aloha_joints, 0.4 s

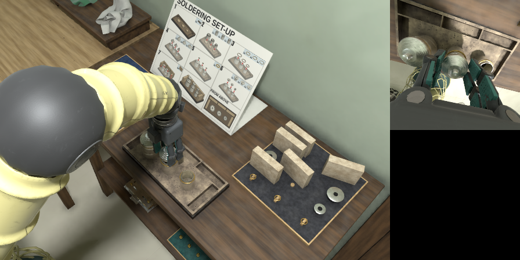R joints 156 23 8 120 -36 -43 37, 624 -279 115, 0 0 -100, -17 -98 0, 49. Torso joints 504. Camera 198 -687 977, 49 36 -79, 60 -80 0
[2.717, 0.399, 0.147, 2.093, -0.636, -0.759, 0.641, 0.44, 0.504]

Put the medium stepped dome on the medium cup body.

[2.699, 0.400, 0.146, 2.095, -0.652, -0.737, 0.654, 0.41, 0.506]
